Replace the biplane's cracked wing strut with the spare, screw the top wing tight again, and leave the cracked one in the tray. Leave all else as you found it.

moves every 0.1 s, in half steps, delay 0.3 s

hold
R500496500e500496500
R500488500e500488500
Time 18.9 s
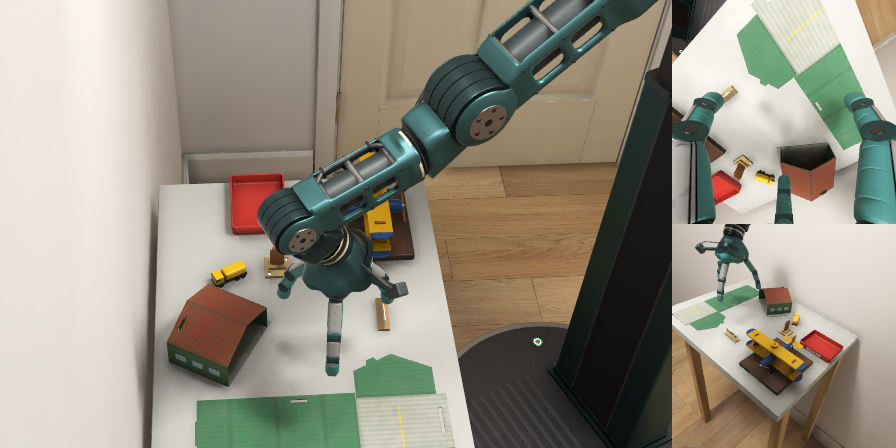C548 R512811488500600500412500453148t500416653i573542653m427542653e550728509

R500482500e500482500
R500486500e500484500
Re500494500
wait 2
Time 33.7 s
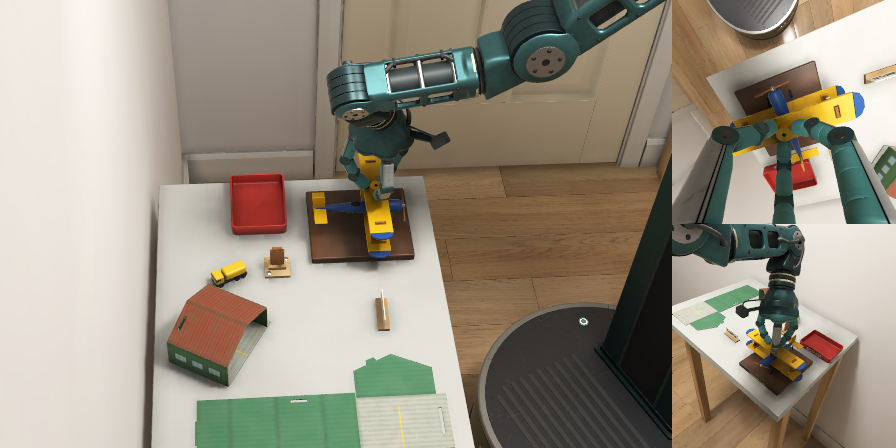C548 R528816558499600500427500431020t500482652i516509652m484509652e578738551

R503500500502376501500t500506498i491495496m508496497
R503500500500376500500t500507497i490494495m509495495
R502502501500376500500t500508496i489493494m511493494
R502502501500376500500
R502500501500376503500
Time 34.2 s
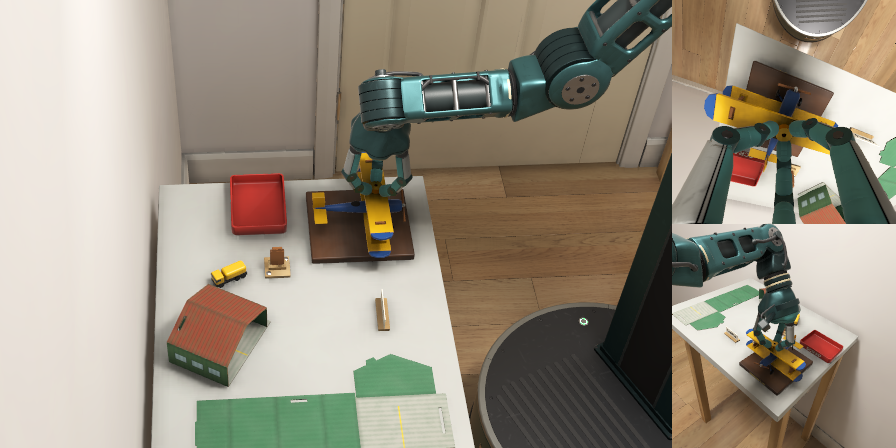C548 R528816558500600500503500400015t500484651i514508651m487508651e591748550

R502500501500382503500
R502502501499388502500t500507497m510494495
R500500503499420502500t500504499i495497498m505497498
R500498503499462502500t500500499i501500500m499500500
R502498501499516502500t500499500
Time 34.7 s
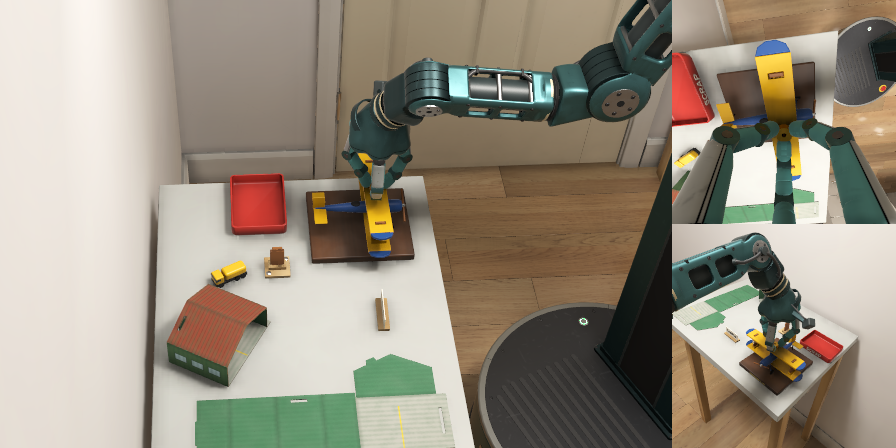C548 R528816558501600500590499456014t500484651i514508651m487507651e608757554

R500500500500566500500t500498500i502501500m499501500
R500500500500600500500t500498500i502501500m499501499
R498498499500614500500t500497500i503502500m498501500
R498498499500620500500t500493500i506504500m493504500
R498500499500624500500t500493501i506504501m493504501
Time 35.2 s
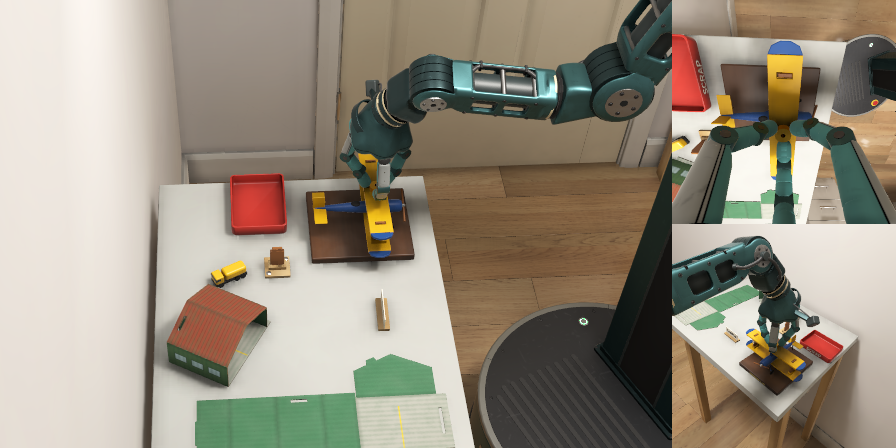C548 R528816558501600500588499453019t500482651i515509651m485509652e610758555

R497500500502624501500t500503501i498499501m502499501
R497500500500624500500t500508501m504498501
R498500499500624500500t500505500i497498500m504498500
R500500500500624500500t500504499i494497498m506496498
R499498502501604498500t500503500i497498500m503498500
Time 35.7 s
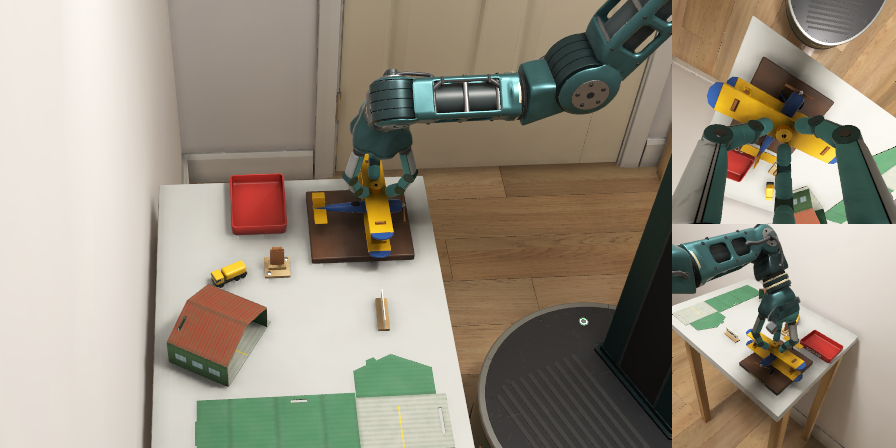C548 R528816558500600500500500400028t500478652i519511652m480511653e595751550

R500498503500560497500t500503499i497499499m503498499
R500500500498502499500t500506498i494496497m506496497
R500502500499438502500t500510495i488493493m511493493
R501502498500396500500t500508496i489494494m509495495
R501502498502380501500t500506497i492495496m506497497
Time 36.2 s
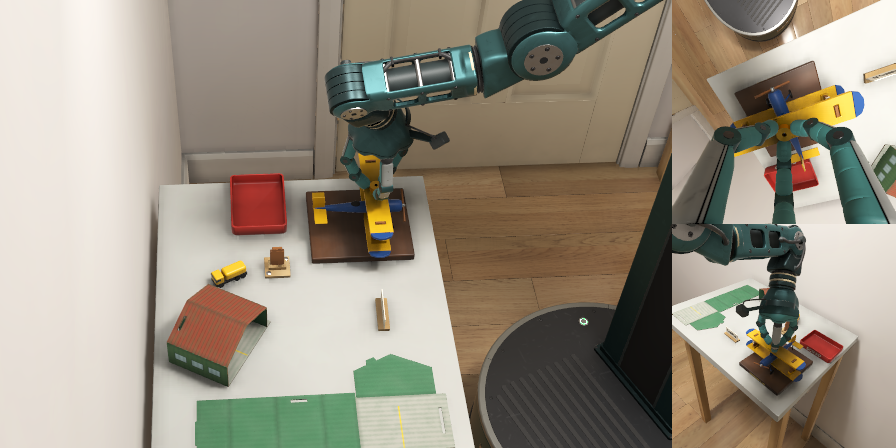C548 R528816558500600500430500429016t500484652i515509652m486508652e578737551

R501502498502376501500t500507497i491495495m508496496
R500500500500376500500t500508496i490494494m509495495
R502500501500376500500t500509496i489494494m510495495
R502500501499376502500
R503500500500380503500
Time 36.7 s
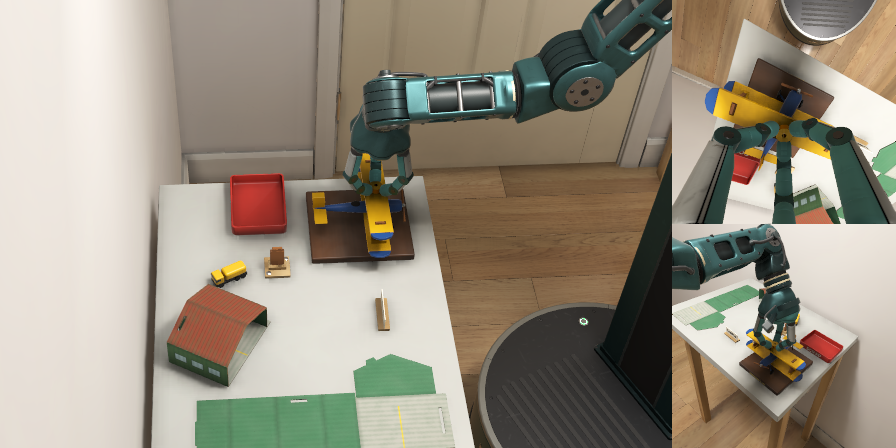C548 R528816558500600500513500401015t500484652i514508651m487508651e593749550

R502500501500386503500
R502500501499396502500
R502500501499434502500
hold
R500500500500496500500
